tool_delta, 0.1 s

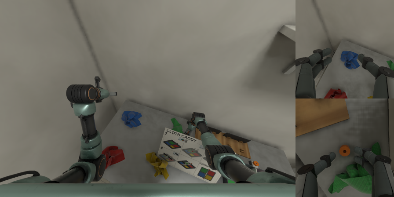R 366 861 368, 0 100 0, -59 0 -81, 40, tips 0 -29 146, 12 28 147, -12 28 146. L -238 428 413, 0 72 69, 100 0 0, 59, tips 0 39 146, 12 -38 147, -12 -38 147. Base. Head 0 49. Camera 1700, 0 75 66, 100 0 0

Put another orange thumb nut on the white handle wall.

R500499510500500501494t500503499i500499499m500499500 L500500500500500500501t500500500i500500500m500500500 B500500500
